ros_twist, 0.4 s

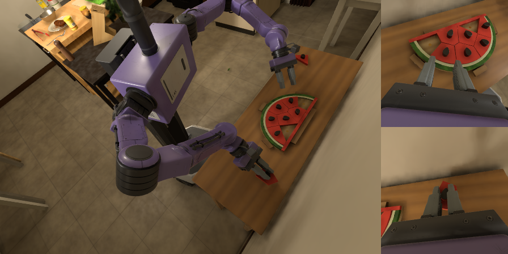R 550 -224 71, 79 -21 -57, -26 -97 0, 17. L 546 200 78, 45 -59 -67, -79 -61 0, 39. Base. Camera 508 -454 773, -37 39 -84, 90 39 -21

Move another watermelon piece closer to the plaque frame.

right_twist: {linear: {x: 0.005, y: 0.053, z: -0.014}, angular: {x: 0.00, y: 0.00, z: -0.73}}
right_gripper: {position: 0.000}
left_twist: {linear: {x: 0.036, y: 0.225, z: 0.006}, angular: {x: 0.22, y: 0.14, z: -0.24}}
left_gripper: {position: 0.039}
cmd_vel: {linear: {x: 0.000, y: 0.000}, angular: {z: 0.000}}
